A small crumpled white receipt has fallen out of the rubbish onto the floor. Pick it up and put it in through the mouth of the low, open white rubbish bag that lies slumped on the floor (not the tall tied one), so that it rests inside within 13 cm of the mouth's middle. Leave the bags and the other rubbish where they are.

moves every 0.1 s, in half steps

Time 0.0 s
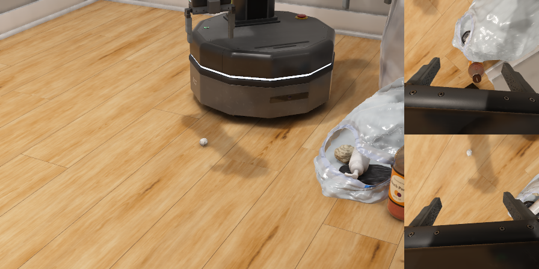C527 R502639663500600500596500528110e476607727 L603607634500600499596500529110e605578702

R500498500500500500460 L501498503
R497508507498494499460 L503496499
R493522517494484498460 L508492497498500499500
R489530522493476495460 L511486494496498499500
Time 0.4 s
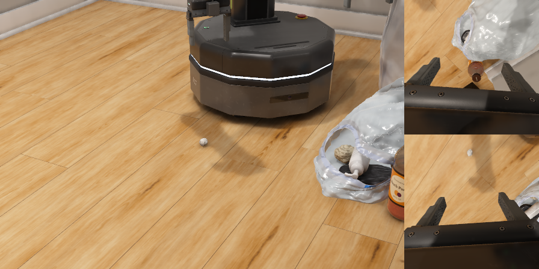C527 R501642665502600498593499536086e475607730 L604606633501600499596500529110e605578701

R488534523491472494467 L514482493497498497500
R488534523491468494500 L517482490495500496500
R491532522492468493500 L517482490495500496500
R492530520492468493500 L517480490495498496500
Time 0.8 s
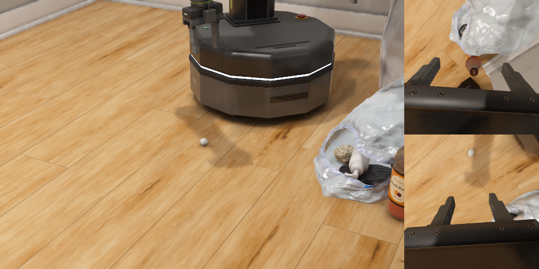C527 R499650670508599493582497557060e471606740 L607602630504600496595498530110e607576700

R490530520491468494500 L519478490495498496500
R490530520490468494500 L520478489496498499500
R491530522490468492500 L517478490496498499500
R491532522492468493500 L516480492495498496500
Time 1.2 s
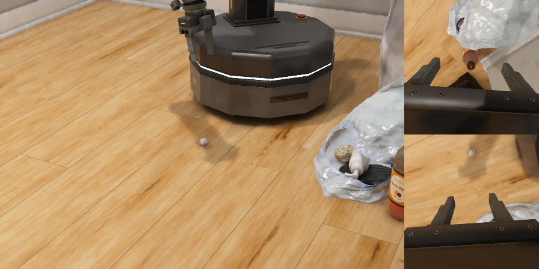C527 R497657674516598489565498576060e466603749 L611598628506600493595497531110e610574698

R490534524491468494500 L516480492495498496500
R490532524491472494500 L514482493
R490528520493478495500 L511486494496500499500
R492518514496486499500 L508490497
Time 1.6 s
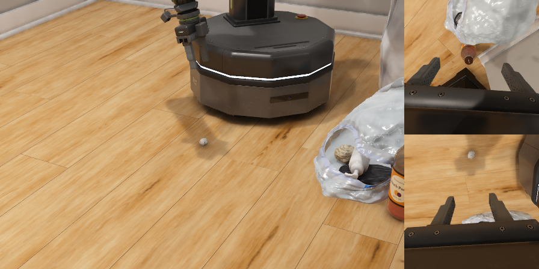C527 R495664679521597488549500587060e463601754 L613594626508599490595496532110e611572697

R497506507
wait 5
R502498501 L501498503
hold
hold
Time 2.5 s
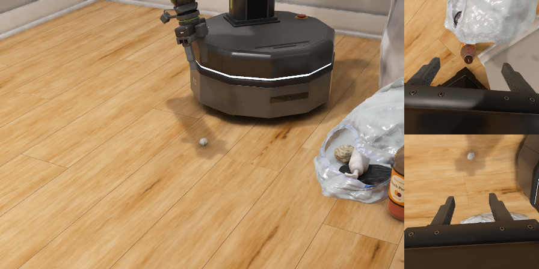C527 R495664679521597488548500588060e463601755 L614594626508599490595496532110e612572696

L501498503
R500500500 L501500503
R500508500e499510497 L501510503e501508498
R499520502e499524497 L500520500e499520497
R501530503e498534499 L500530500e499530497
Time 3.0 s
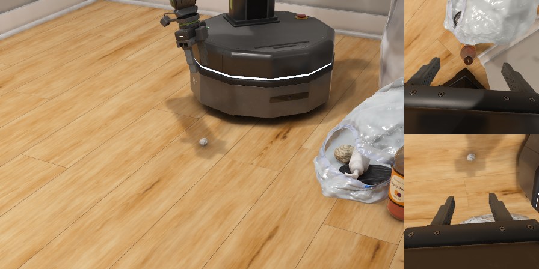C527 R495668679521597488548500588060e463603755 L614598626508599490595496532110e612575697

R500538500e501540498 L501538503e500538500
R500548500e503542497 L501548503e499542502
R500546500e503542497 L500546500e499540502
R501542503e501540498 L499542502e498540499
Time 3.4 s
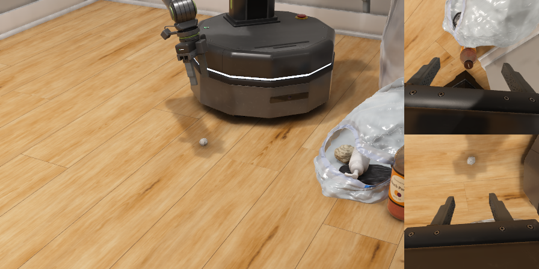C527 R495678679521597488548500588060e464612755 L614608626508599490595496532110e611584697

R501540503e501540498 L501540503e500540500
R500536500e499540497 L501536503e501538498
R500536500e499540497 L501536503e501538498
R500540500e499540497 L502538501e501538498
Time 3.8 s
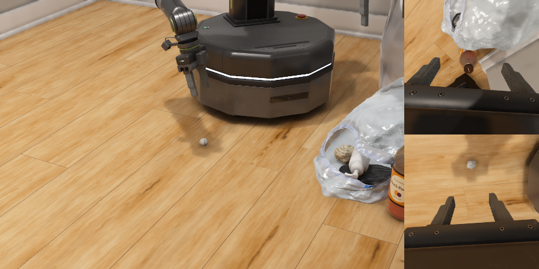C527 R495687679521597488548500588060e464621755 L614617626508599490595496532110e611593697

R499538502e499540497 L502538501e501538498
R500536500e499540497 L499538502e499538497
R500536500e499540497 L499536502e499538497
R500538500e499540497 L502536501e501538498
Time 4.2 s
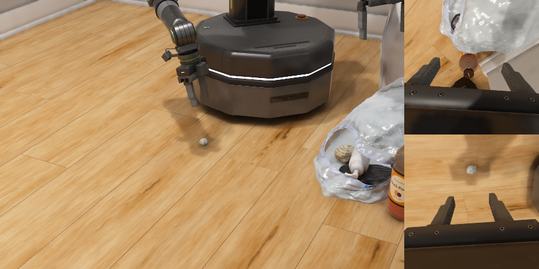C527 R495696679521597488548500588060e464630755 L614626626508599490595496532110e611602697

R500538500e499540497 L502538501e501538498
R502538501e498540499 L499538502e498538499
R502538501e500540500 L499540502e498538499
R499538502e500540500 L502538501e500538500
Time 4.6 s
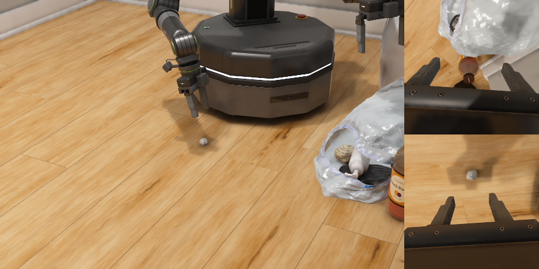C527 R495705679521597488548500588060e464639755 L614635626508599490595496532110e611611697

R499536502e498540499 L502536501e501538498
R500538500e499540497 L499538502e501540498
R500538500e499540497 L499538502e498538499
R500530500e496538499 L502530501e501534496
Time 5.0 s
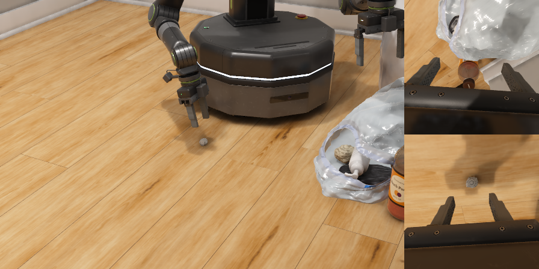C527 R495713679521597488548500588060e464648755 L614643626508599490595496532110e611619697

R500520500e494532498 L502518501e502526494
Re496516499 L500508500
hold
L501500503
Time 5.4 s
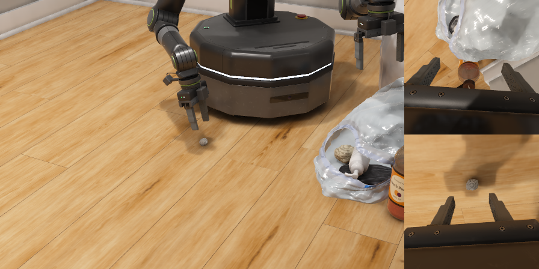C527 R495715679521597488548500588060e463652755 L614645626508599490595496532110e612623696

hold
hold
R504518500
R507536499
